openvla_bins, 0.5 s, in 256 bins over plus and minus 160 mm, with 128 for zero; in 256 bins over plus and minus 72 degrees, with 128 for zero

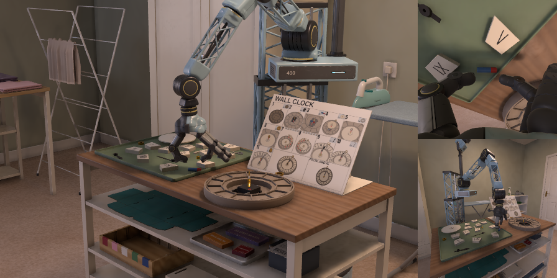R -54 81 2236, 9 97 24, 98 -4 -20, 46, tips 0 -36 158, 30 123 158, 0 34 160, -30 125 157. Base. Camera 708, 0 -97 -26

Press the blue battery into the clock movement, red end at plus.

128 133 129 128 128 128 79 128 128 128 128 128 128 128 128 128 128 128 128 128 128 128
